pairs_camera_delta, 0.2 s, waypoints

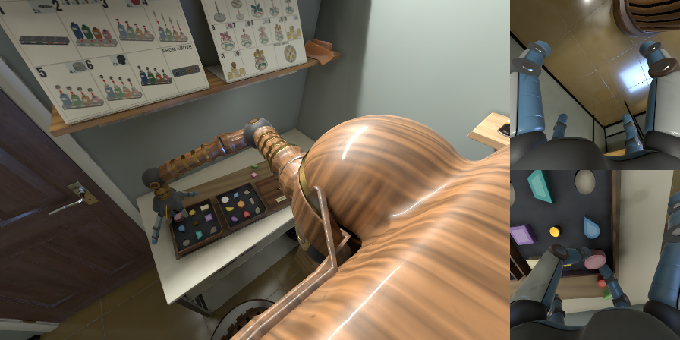R -370 221 880, 0 68 73, -91 -30 28, 30, tips 0 -24 179, 141 0 161, 0 25 179, -137 0 165. L -458 761 97, 0 68 73, 68 -54 50, 195, tips 0 110 179, 110 0 179, 0 -110 179, -110 0 179. Base. Head -47 47. Camera 854, 0 -68 -73

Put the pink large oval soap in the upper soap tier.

R: position x=+0 y=+3 z=+3 rotation rx=+0.0 ry=+0.4 rz=+0.3 grip=-15 thumb thumb_x=+0 thumb_y=+2 thumb_z=-1 index index_x=+1 index_y=+0 index_z=-1 middle middle_x=+0 middle_y=-2 middle_z=-1 ring ring_x=-6 ring_y=+0 ring_z=-4 | L: position x=+0 y=+0 z=+0 rotation rx=-0.1 ry=+0.0 rz=+0.0 | base forward=+0 left=+0 turn_left=+0.0 | head pan=+0.1 tilt=+0.0
